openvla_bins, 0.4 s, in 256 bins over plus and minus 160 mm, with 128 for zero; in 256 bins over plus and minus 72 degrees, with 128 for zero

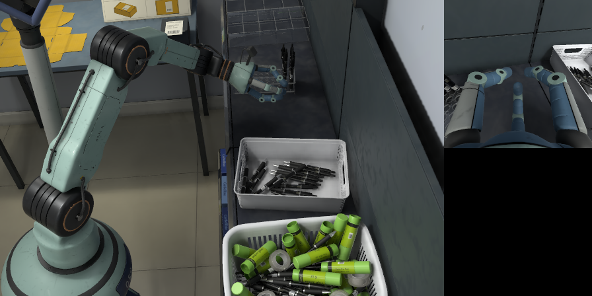R 168 -165 1435, 94 34 0, -33 91 -27, 25, tips 0 -20 146, 17 11 146, -18 10 146. Base. Camera 1012, -8 -71 -69

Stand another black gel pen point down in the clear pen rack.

129 171 80 173 145 179 45 128 128 128 128 128 128 128 128 128 128 128 128
